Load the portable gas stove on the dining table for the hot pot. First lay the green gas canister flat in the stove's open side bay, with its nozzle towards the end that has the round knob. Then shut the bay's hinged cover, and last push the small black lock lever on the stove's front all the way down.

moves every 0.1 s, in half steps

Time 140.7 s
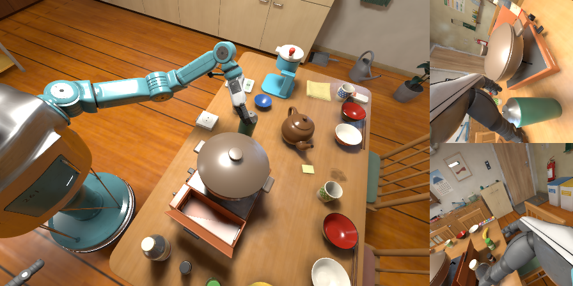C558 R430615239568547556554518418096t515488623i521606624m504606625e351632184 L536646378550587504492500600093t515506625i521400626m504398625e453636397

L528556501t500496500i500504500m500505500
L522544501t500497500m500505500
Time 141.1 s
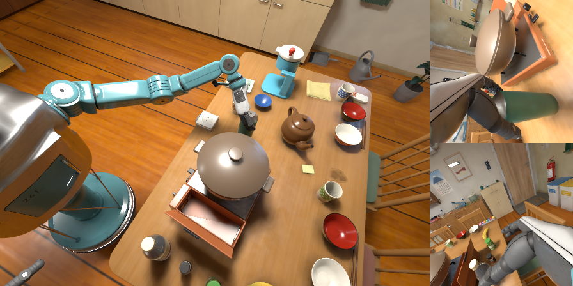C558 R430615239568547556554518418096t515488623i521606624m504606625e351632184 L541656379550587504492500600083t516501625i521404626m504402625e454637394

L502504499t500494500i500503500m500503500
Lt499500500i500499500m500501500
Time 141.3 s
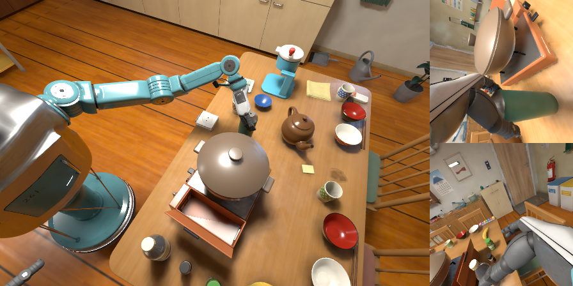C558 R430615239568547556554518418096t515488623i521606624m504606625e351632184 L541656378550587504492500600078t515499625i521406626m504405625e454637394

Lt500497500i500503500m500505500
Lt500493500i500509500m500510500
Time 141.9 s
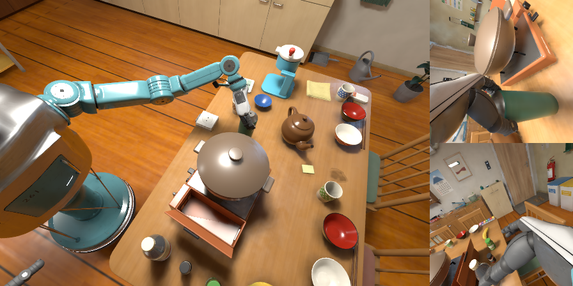C558 R430615239568547556554518418096t515488623i521606624m504606625e351632184 L541656378550587504492500600063t515493625i521414626m504417626e454637394

Lt501477497i500512499m500504498
Lt502466494i500519498m500508498
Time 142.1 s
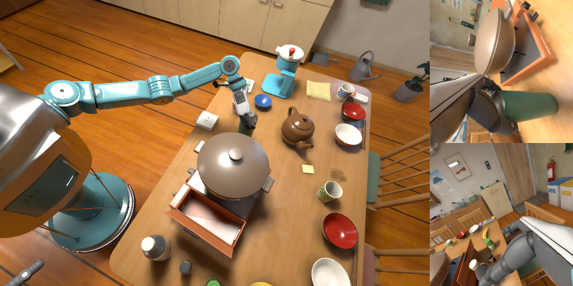C558 R430615239568547556554518418096t515488623i521606624m504606625e351632184 L541656378550587504492500600061t515491625i521414626m504416625e454637394

Li499519498m500510498
Lt502468494i499522497m500514498
L500500500
hold
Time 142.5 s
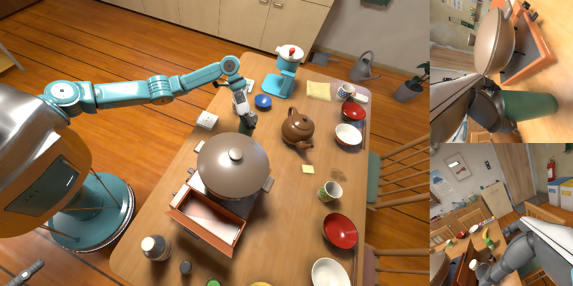C558 R430615239568547556554518418096t515488623i521606624m504606625e351632184 L541656378550587504492500600060t515490625i521415625m504416625e454637394

hold
L494484500
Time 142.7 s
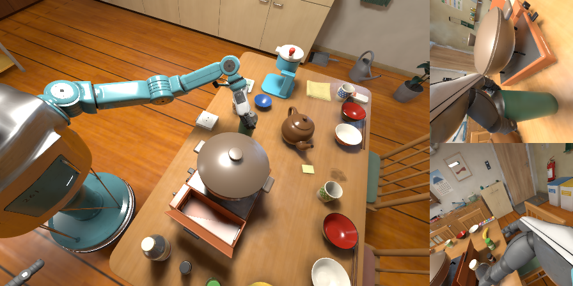C558 R430615239568547556554518418096t515488623i521606624m504606625e351632184 L541656378550587504492500600060t515490625i521415625m504416625e454637394

L485464501
L470440500
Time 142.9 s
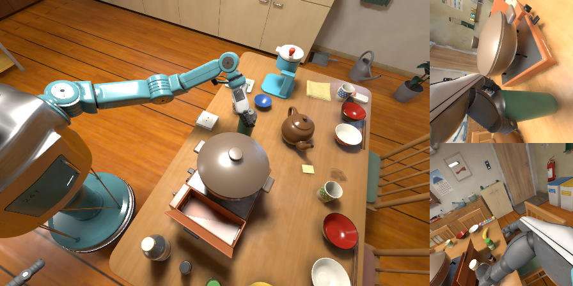C558 R430615239568547556554518418096t515488623i521606624m504606625e351632184 L539652379550587504492500600060t516490625i521415625m504417625e453637395

L453426498
L435424495
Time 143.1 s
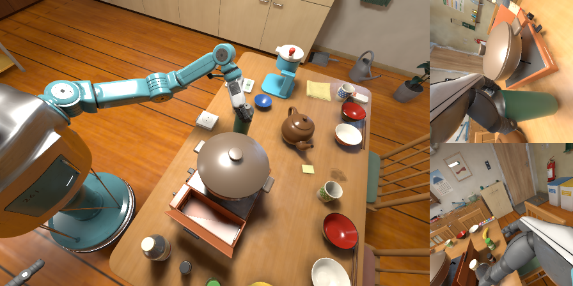C558 R430615239568547556555518418096t515488623i521606624m504606625e351632184 L534644378550587504492500600060t516490625i521415625m504417625e452637398

L425426492500500500500
L418428491
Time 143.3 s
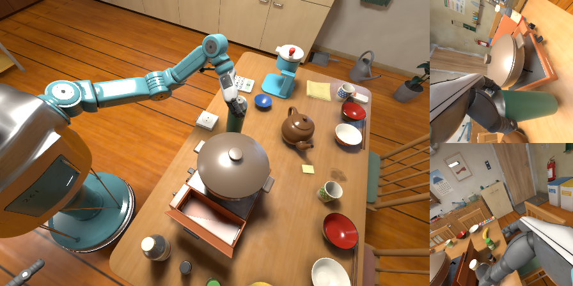C558 R430615239568547556555518418096t515488623i521606624m504606625e351632184 L525636378550586505492500600060t516490625i521415625m504417625e450638401

L415430488e477492542
L414436484e469478556
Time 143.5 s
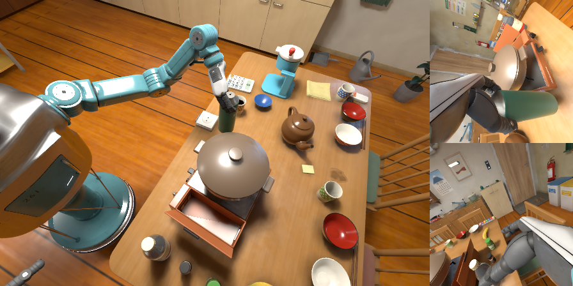C558 R430615239568547556555518418096t515488623i521606624m504606625e351632184 L516629376550586505491499600060t516490625i521415625m504417625e448638405

L412440480e465470557
L410442474e467466550
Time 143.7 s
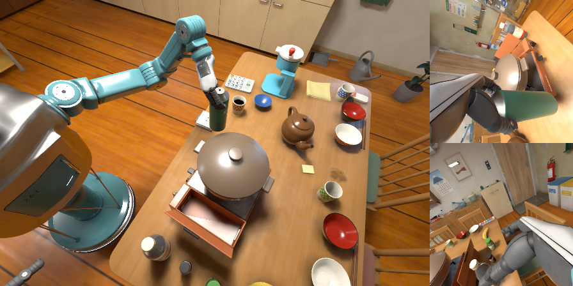C558 R430615239568547556555518418096t515488623i521606624m504606625e351632184 L507623374550586505491499600060t516490625i521415625m504417625e444635412

L410446468e472468540
L411450464e481472526
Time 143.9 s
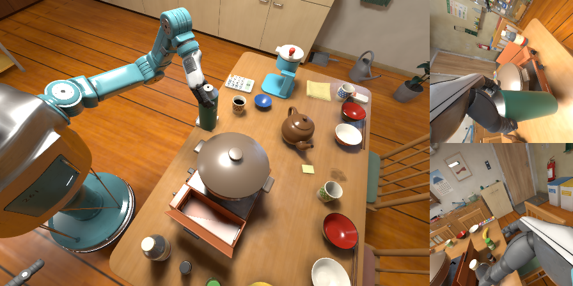C558 R430615239568547556555518418096t515488623i521606624m504606625e351632184 L497617370550586505491499600060t516490625i521415625m504417625e441631416

L411454459498502501500e487472517
L412460450497504499500e494476508
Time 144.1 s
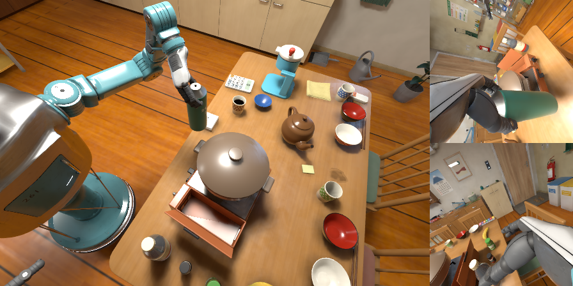C558 R430615239568547556554518418096t515488623i521606624m504606625e351632184 L488613366551586505492499600060t516490625i521415625m504417625e440628418

L414466443497508497500e502480499
L419474433497514492500e505480496
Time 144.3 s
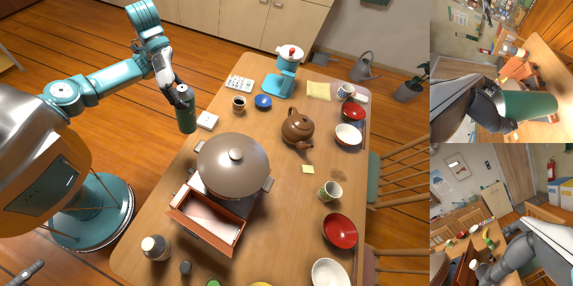C558 R430615239568547556554518418096t515488623i521606624m504606625e351632184 L479610359553585503495500600060t516490625i521415625m504417625e440626418

L425480425497518491500t500467493e511484490
L435490417495522487500e522496477
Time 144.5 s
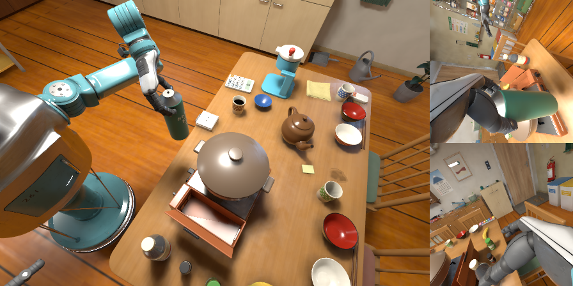C558 R430615239568547556554518418096t515488623i521606624m504606625e351632184 L471608351556583498502501600060t516490625i521415625m504417625e441624417

L449500410495526485500
L466514404494528483500
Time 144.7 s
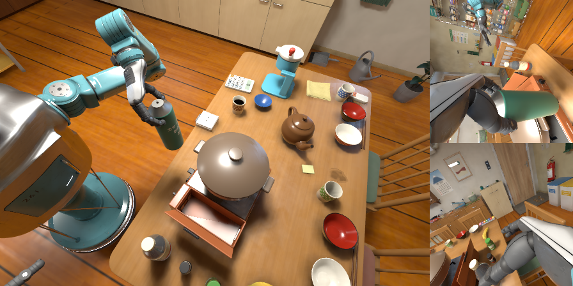C558 R430615239568547556554518418096t515488623i521606624m504606625e351632184 L466609341561579491512502599060t515490625i521415625m504417625e444625413

L480522401493530481500
L495532402493530481500
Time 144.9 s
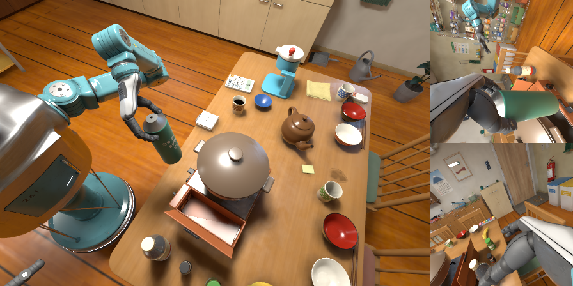C558 R430615239568547556554518418096t515488623i521606624m504606625e351632184 L465612330565574483523502597060t515490625i521415625m504417625e447627409

L511538405493530481500
L528544410495530480500
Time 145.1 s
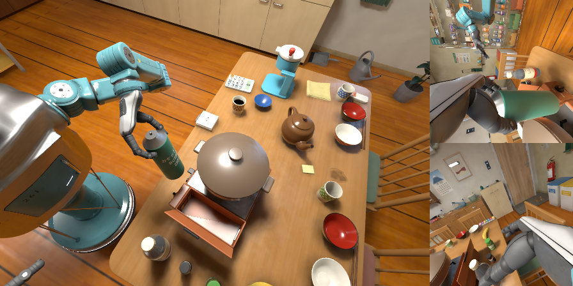C558 R430615239568547556554518418096t515488623i521606624m504606625e351632184 L467616320567569474533502594060t515490625i521415625m504417625e450631403

L539548418495528480500
L544548432494524483500
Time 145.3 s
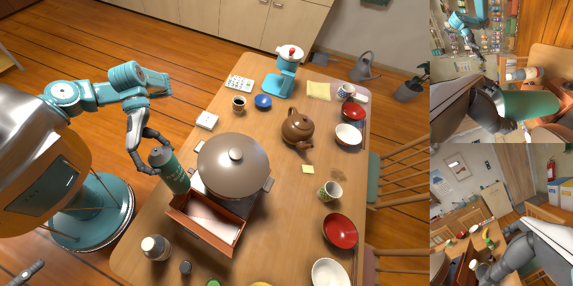C558 R430615239568547556554518418096t515488623i521606624m504606625e351632184 L471622311569564467543501590060t515490625i521415625m504417625e452636399

L546546444495520485500
L540538463496514489500
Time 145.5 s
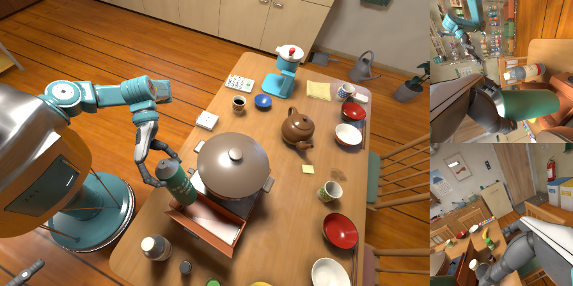C558 R430615239568547556554518418096t515488623i521606624m504606625e351632184 L476626305569561461549501587060t515490625i521415625m504417625e452641396

L529528479497510492500
L514514491
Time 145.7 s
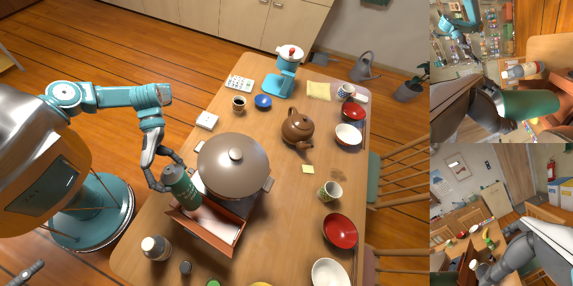C558 R430615239568547556554518418096t515488623i521606624m504606625e351632184 L478629303569559459551500586060t515490625i521415625m504417625e451644396

hold
hold
hold
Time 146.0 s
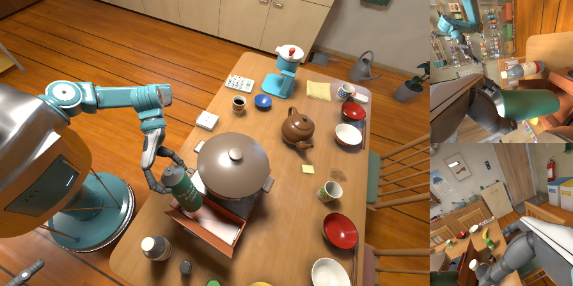C558 R430615239568547556554518418096t515488623i521606624m504606625e351632184 L478629303569559458552500586060t515490625i521415625m504417625e451645395

hold
hold
L502514499
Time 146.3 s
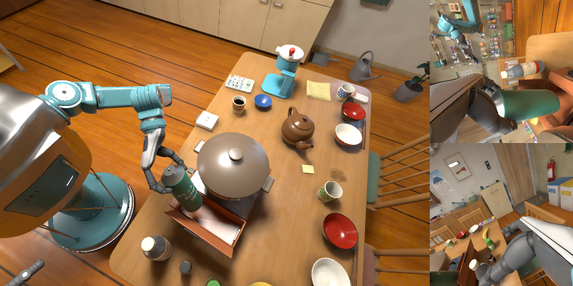C558 R430615239568547556554518418096t515488623i521606624m504606625e351632184 L478629303569559458551500586060t515490625i521415625m504417625e451645395

L503532501
L503550501500498500500
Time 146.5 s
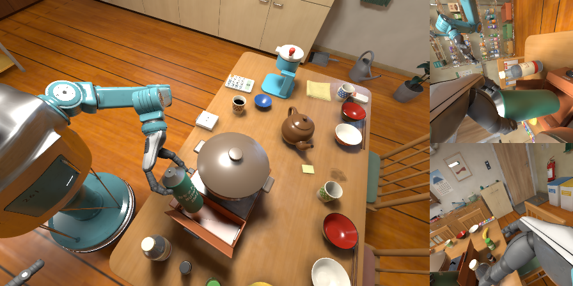C558 R430615239568547556554518418096t515488623i521606624m504606625e351632184 L479633303569559458551500586060t515490625i521415625m504417625e450646397

L499558503
L487556507498498501500
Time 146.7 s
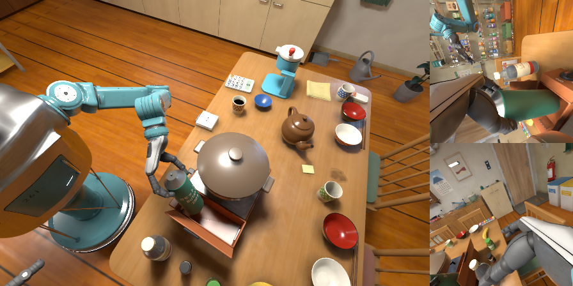C558 R430615239568547556554518418096t515488623i521606624m504606625e351632184 L479639303569559459551500586060t515490625i521415625m504417625e448650399

L477548514
L471542519498498501500
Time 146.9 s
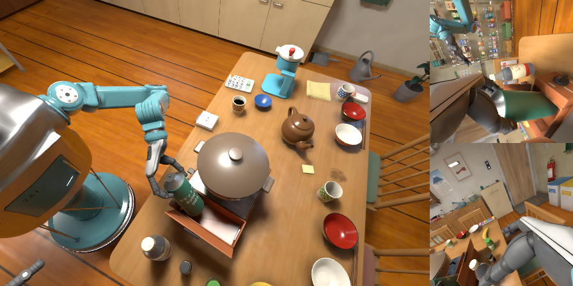C558 R430615239568547556555518418096t515488623i521606624m504606625e351632184 L477644305570559459550501587060t515490625i521415625m504417625e445652403

L472540516
L491542505499500504500
